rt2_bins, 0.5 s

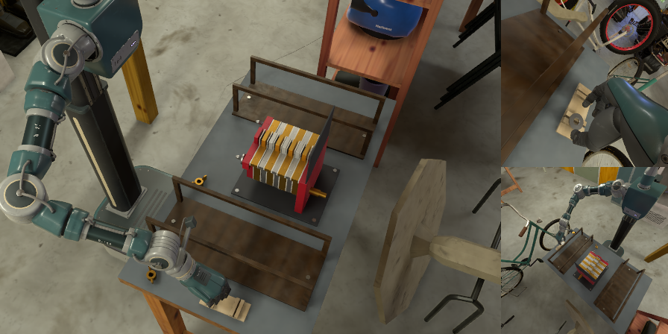R 569 -402 850, 0 1 -100, 100 4 0, 28, tips 15 17 124, 15 76 125, 6 44 74, -10 40 67, -22 39 60. Base. Camera 834 -763 2048, -23 52 -82, 91 41 0

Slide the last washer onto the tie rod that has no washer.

0 128 129 121 128 128 128 182 128 128 128 128 128 128 128 128 128 128 128 128 128 128 128 128 128 128
